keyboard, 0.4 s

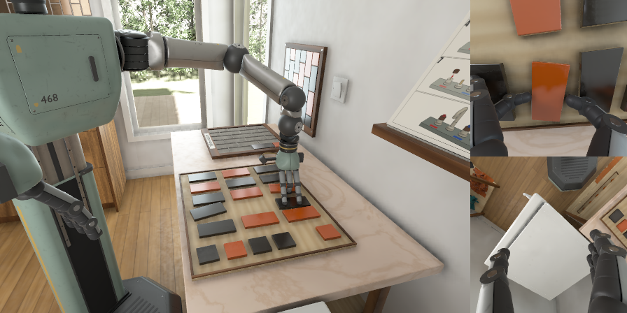R -239 231 213, 0 100 0, 50 0 87, 126, tips 0 -75 145, 23 74 147, 0 74 147, -23 74 147. L 173 506 791, 0 100 -1, -5 1 100, 51, tips 0 35 132, 23 -101 131, 0 -34 133, -23 -103 129. Base. Camera 520, 0 44 90, 100 0 0

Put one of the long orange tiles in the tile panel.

L> x10 thumb 0 -1 1 index 0 4 4 middle 0 4 0 ring 0 3 3
